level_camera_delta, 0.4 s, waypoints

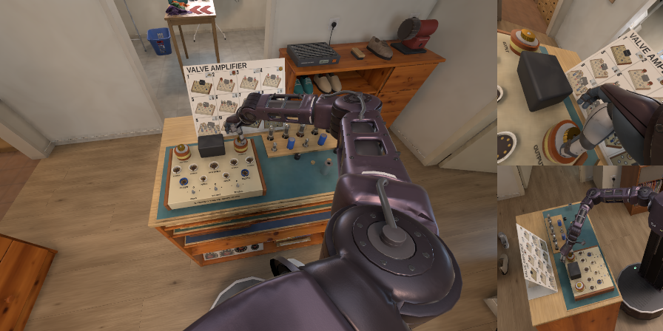R -55 505 532, 0 100 0, -64 1 76, 69, tips 11 -5 104, 20 77 105, 6 77 105, -8 34 55, -18 33 50. Base. Head -35 53. Camera 614, 0 79 61, 100 0 0

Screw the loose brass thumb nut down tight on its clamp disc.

R488500518500500500489t502512501i500500500m500500500l500500500 B500500501
